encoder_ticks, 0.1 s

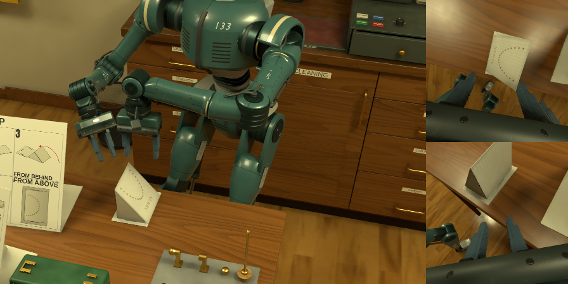R joints 18 32 -21 111 -116 78 -36, 448 -119 77, 24 64 -73, 94 -35 0, 30. L joints 87 18 -84 91 -98 98 96, 472 44 182, 7 9 -99, 41 -91 -5, 70. Torso joints 425. Base. Camera 1415 916 1202, -66 -44 -61, -58 82 3
2249,2409,1806,3306,731,2933,1636,30,3037,2254,1087,3086,930,3163,3144,70,425,0,0,2048

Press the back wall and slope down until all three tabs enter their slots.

2249,2409,1806,3306,731,2934,1637,30,3034,2353,1108,3247,901,3111,3207,70,424,0,0,2048
